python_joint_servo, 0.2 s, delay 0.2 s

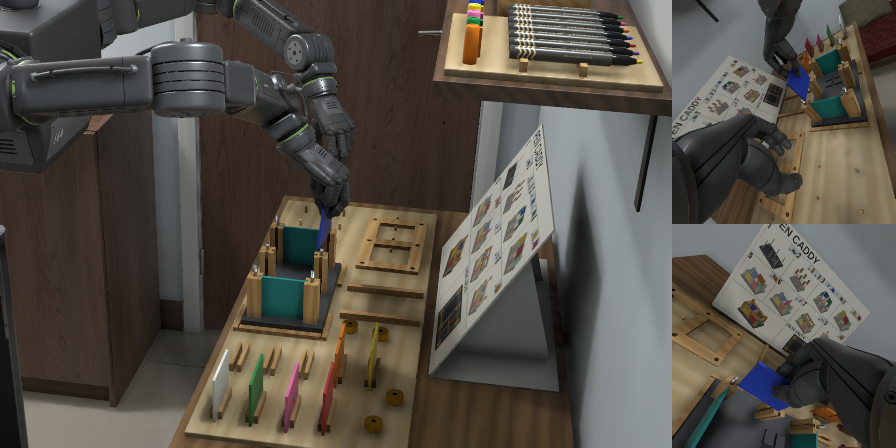R joints 102 6 -115 95 62 -72 107, 533 45 157, -1 1 -100, 99 -16 -1, 0, tips 13 32 104, 20 45 106, 6 46 105, -9 35 48, -18 35 43. L joints 100 67 -112 108 98 -40 -14, 504 235 161, 0 0 -100, -63 77 0, 32, tips 13 -17 104, 20 -61 105, 5 -62 106, -9 -34 55, -18 -32 50. Torso joints 785. Base. Camera 726 -1442 868, -11 89 -44, 99 14 4
right.servo_j([1.786, 0.111, -2.007, 1.653, 1.090, -1.256, 1.872])
right.gripper.move(0.000)
right.move_thumb(0.013, 0.032, 0.104)
right.move_index(0.020, 0.045, 0.106)
right.move_middle(0.006, 0.046, 0.105)
right.move_ring(-0.009, 0.035, 0.048)
right.move_little(-0.018, 0.035, 0.043)
left.servo_j([1.739, 1.162, -1.958, 1.893, 1.712, -0.695, -0.250])
left.gripper.move(0.032)
left.move_thumb(0.013, -0.017, 0.104)
left.move_index(0.020, -0.061, 0.105)
left.move_middle(0.005, -0.062, 0.106)
left.move_ring(-0.009, -0.034, 0.055)
left.move_little(-0.018, -0.032, 0.050)
torso.move(0.785)
base.move(0.000, 0.000, 0.000)

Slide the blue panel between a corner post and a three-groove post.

right.servo_j([1.786, 0.133, -2.008, 1.680, 1.056, -1.229, 1.884])
right.move_thumb(0.014, 0.040, 0.101)
right.move_index(0.019, 0.040, 0.104)
right.move_middle(0.005, 0.043, 0.103)
right.move_ring(-0.009, 0.036, 0.048)
right.move_little(-0.017, 0.034, 0.044)
left.move_thumb(0.012, -0.016, 0.104)
left.move_little(-0.018, -0.033, 0.049)
